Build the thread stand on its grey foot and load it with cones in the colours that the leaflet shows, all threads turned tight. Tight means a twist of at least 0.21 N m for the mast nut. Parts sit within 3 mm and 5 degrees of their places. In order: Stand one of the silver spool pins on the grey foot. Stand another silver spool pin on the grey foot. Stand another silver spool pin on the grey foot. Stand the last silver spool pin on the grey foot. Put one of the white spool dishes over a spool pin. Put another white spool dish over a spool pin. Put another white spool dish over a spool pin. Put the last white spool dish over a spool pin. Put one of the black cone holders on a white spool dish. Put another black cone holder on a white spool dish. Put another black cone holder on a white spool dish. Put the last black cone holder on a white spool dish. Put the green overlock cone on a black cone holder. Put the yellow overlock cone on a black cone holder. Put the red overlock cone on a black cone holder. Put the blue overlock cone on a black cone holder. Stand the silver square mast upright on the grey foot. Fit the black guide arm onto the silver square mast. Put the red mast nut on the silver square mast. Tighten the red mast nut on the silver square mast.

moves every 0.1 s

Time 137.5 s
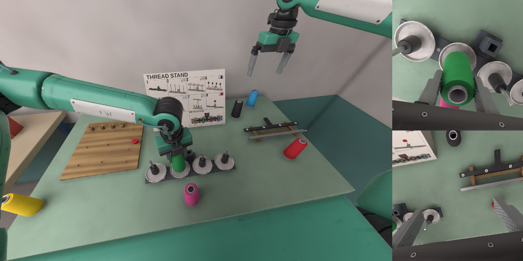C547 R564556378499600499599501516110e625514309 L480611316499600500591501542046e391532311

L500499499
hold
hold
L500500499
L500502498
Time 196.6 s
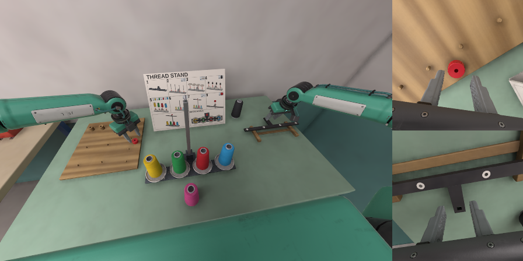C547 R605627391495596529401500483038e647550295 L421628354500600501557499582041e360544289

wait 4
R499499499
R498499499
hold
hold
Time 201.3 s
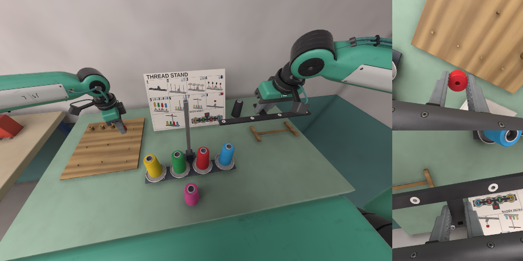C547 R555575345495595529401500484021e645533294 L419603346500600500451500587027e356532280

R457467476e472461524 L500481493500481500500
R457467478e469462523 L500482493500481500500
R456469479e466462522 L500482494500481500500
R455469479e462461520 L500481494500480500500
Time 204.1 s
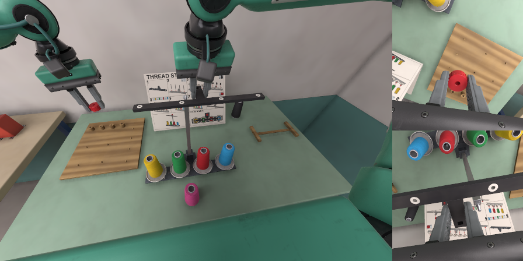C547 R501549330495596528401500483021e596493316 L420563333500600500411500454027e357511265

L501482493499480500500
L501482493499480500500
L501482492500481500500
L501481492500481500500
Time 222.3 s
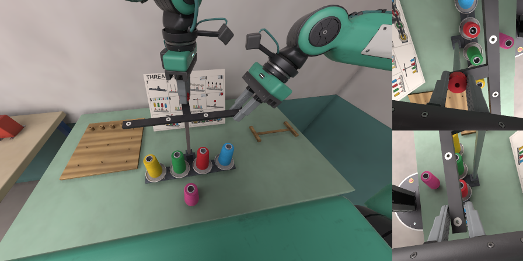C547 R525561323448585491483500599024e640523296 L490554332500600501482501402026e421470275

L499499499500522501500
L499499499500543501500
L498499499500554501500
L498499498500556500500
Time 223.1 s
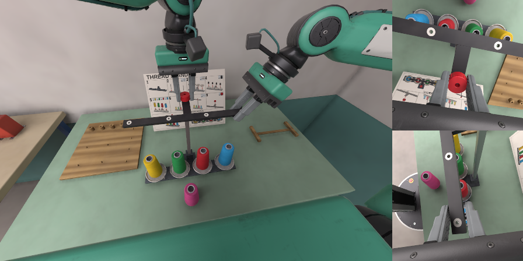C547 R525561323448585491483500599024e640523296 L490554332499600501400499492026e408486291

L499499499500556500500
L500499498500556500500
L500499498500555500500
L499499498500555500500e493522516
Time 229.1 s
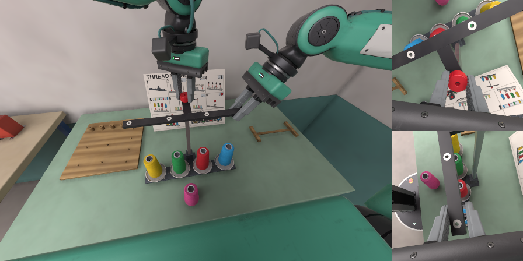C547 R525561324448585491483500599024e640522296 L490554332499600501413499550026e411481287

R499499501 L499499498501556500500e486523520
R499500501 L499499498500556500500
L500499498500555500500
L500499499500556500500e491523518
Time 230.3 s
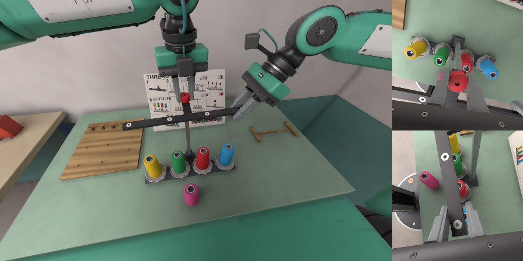C547 R525561324448585491483500599024e640522296 L490554332499600501598501517026e401509306

L499499498500556501500
L499499498500555501500
L499499498500556501500e502519510
L499499498499553501500
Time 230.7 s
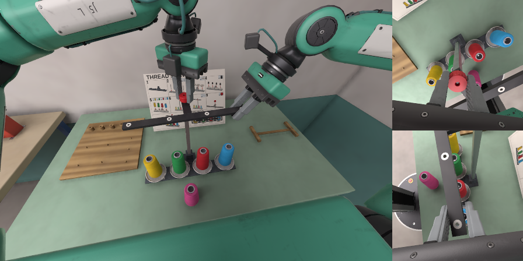C547 R525561324448585491483500599024e640522296 L490555332499600501586502449026e401516310

L500499498499534500500
hold
L500499498500502500500
hold
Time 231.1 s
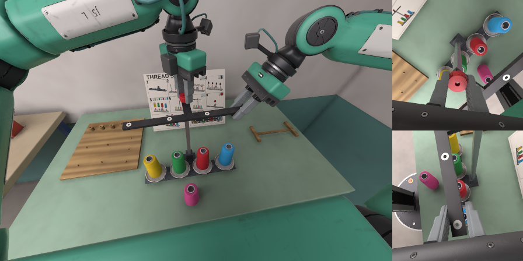C547 R525561324448585491483500599024e640522296 L490555332499600502567502426026e402519312

hold
L499499498499500500514
hold
hold
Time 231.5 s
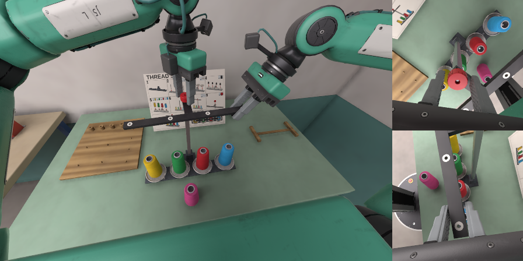C547 R525561324448585491483500599024e640522296 L490554332499600501567501426040e402519312

hold
L499500499500496499500
L499500499501477499500e498492496
L499499499500456499500
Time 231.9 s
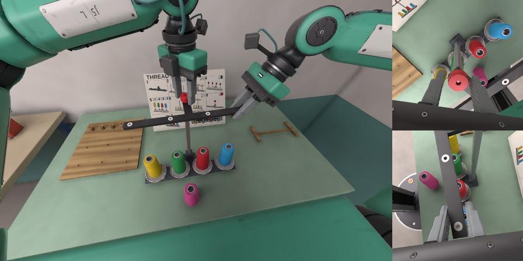C547 R525561324448585491483500599024e640523296 L490555332499600501582501443040e402518311

L499498498500445499500
L499499499500444499500e500481490
L499499499500443499500
L499499499500443499500
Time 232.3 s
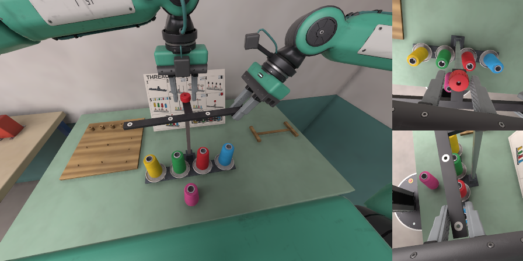C547 R525561324448585491483500599024e640523296 L490555332499600501598500521040e401510307

L499499498500443499500e501481489
L499499499500443499500
L499499499500443499500e503479487
L499499499500444499500
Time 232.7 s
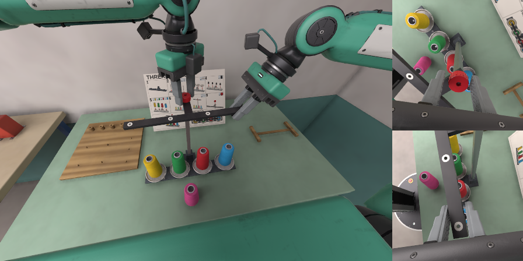C547 R525561324448585491483500599024e640522297 L490555332499600501560500580040e402502302

L499499499500443499500
L500499499501442499500e506478485
L500499498501443499500
L499499498500444499500e509478484
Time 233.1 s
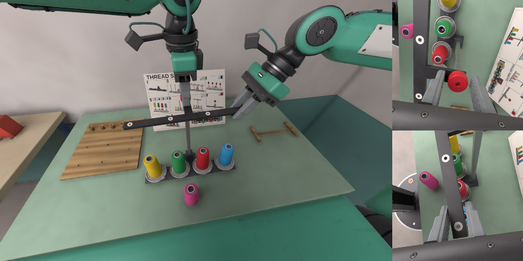C547 R525561324448585491483500599024e640522296 L490555332499600502481498598040e404492296

L499499498500443499500
L499499499500442499500
L499499499500444499500e513479482
L499499499500444499500
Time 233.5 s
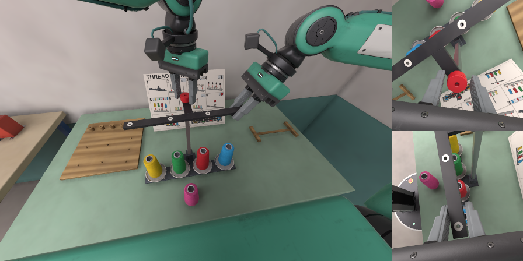C547 R525561324448585491483500599024e640522296 L490555332499600501410499544040e409483289

L499499499501443499500
L499499499501447499500e518480481
L499499499500466500500
L499499499500487500500
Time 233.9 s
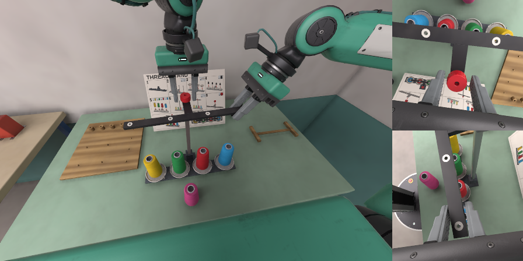C547 R525561324448585491483500599024e639523297 L490555332499600501401499484040e415475281

R499499499 L499500499
hold
L499499498500501500460
hold
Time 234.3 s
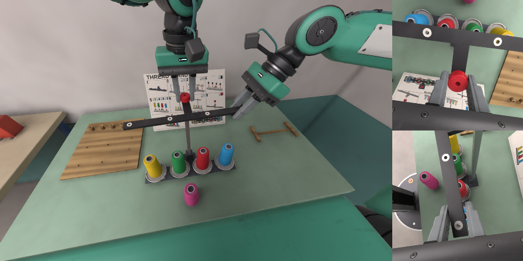C547 R525561324448585491483500599024e640522297 L490555332499600501401499484028e416475281

hold
hold
L499499499500504500500
L499499499500523500500
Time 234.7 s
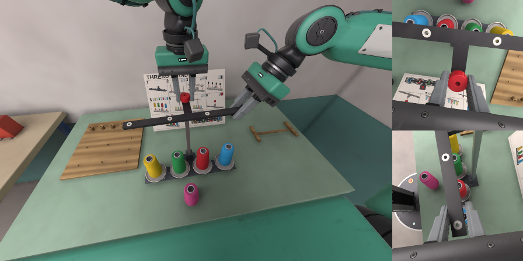C547 R525561324448585491483500599024e640522297 L490555332499600501401499489027e415476281

L499499498500544500500
L499499499500555500500e484522521
L499499499500556500500
L500499498500557501500
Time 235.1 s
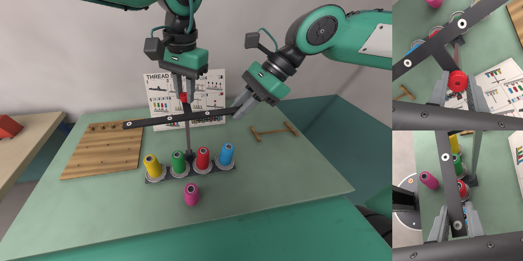C547 R525561324448585491483500599024e640522296 L490555332499600501416498554027e409483288

L500499498500556501500e488524521
L499499498500556500500
L499499498499557500500e490523518
L499499498499558500500
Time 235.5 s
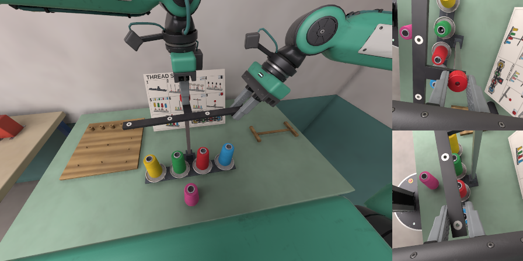C547 R525561324448585491483500599024e640522296 L490555332499600502482498598027e404493296

L499499498499557501500
L499499498499557501500e495523516
L499499498499557501500
L499499498499556501500
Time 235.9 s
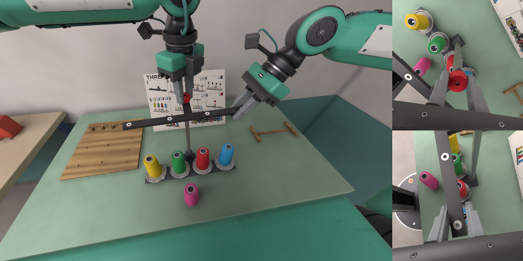C547 R525561324448585491483500599024e640523296 L490555332499600502569500573027e402502303

L499499498499556501500e499522513
L499499498499556501500
L499499498500558501500e500521512
L499499498500558501500
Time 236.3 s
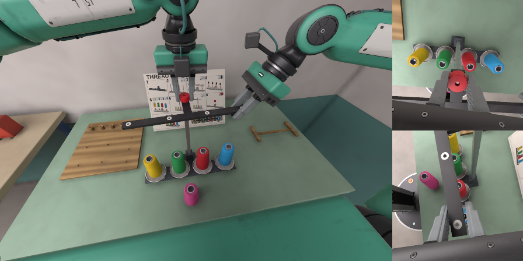C547 R525561324448585491483500599024e640522296 L490555332499600501600501509027e401511308

L499499498500557501500e501518510
L500499498500557501500
L500499498499553501500
L499499499499534500500
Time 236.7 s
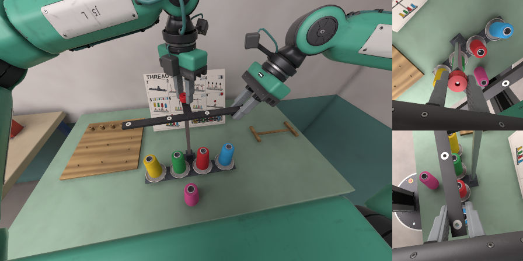C547 R525561324448585491483500599024e640522296 L490555332498600501571502430027e402519312

hold
L499499498500502500500
hold
hold
L499499499500500499513
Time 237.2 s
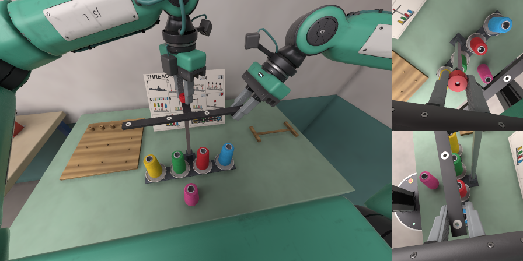C547 R525561324448585491483500599024e640522296 L490555332499600501568502426027e402520312

hold
L499499498500500500500
L500499498
hold
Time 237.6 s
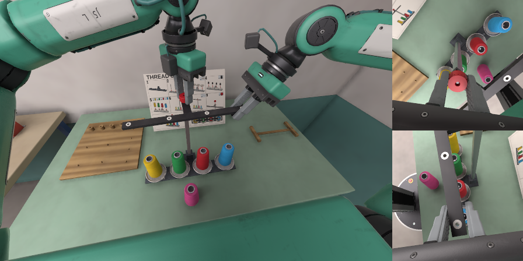C547 R525561324448585491483500599024e640522296 L490555332499600501568502426027e402520312

hold
hold
hold
L499499499500490499500e498495497
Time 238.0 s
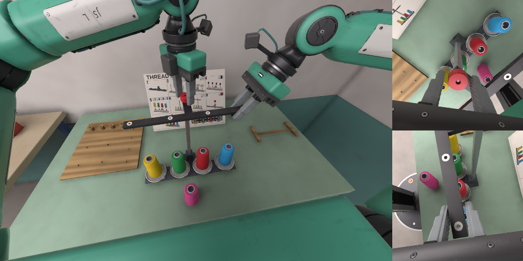C547 R525561324448585491483500599024e640522296 L490555332499600501568502426040e402520312

L499499499500470499500
L499499499500454499500
L499500498500447499500
L499499499500447499500e500482491
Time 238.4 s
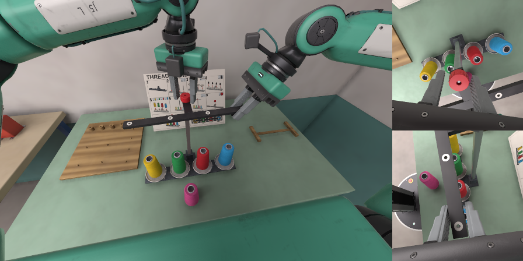C547 R525561324448585491483500599024e640522296 L490555332499600501597501475040e401515310

L499499499500447499500
L499499499500446499500
L500499498500447499500e502482490
L499499499500447499500
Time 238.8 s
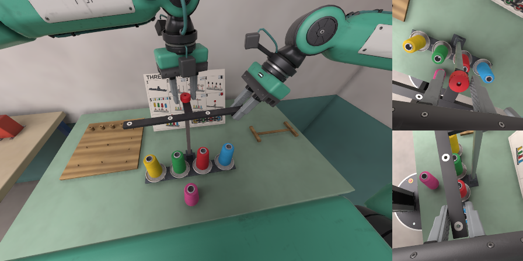C547 R525561324448585491483500599024e640522296 L490555332499600501587500549040e401507305

L499499498500446499500
L499499498500447499500e504481488
L499499499501446499500
L500498499501446499500
